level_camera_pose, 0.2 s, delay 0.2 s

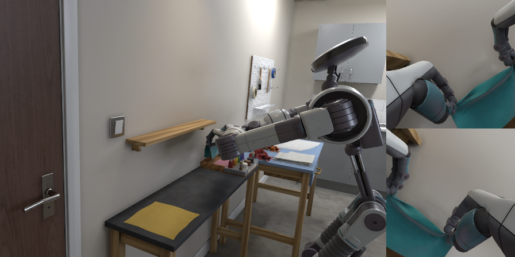R 236 476 2094, -59 79 19, -75 -62 24, 0, tips 21 50 152, 31 65 154, 6 64 154. L 146 477 1925, -49 79 37, 63 61 -48, 0, tips 23 -51 151, 30 -64 151, 6 -59 154. Base. Camera 1437, 1 19 98, 100 -6 0
R559619774441579519425438524000t500500500i500500500m500500500 L537619731451579537563561452000t500500500i500500500m500500500 B500500500

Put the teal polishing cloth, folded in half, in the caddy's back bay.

R558622774439577519427436523000t504526489i498483492m501492496 L534623733445572542557570456000t502479491i499510496m501508495
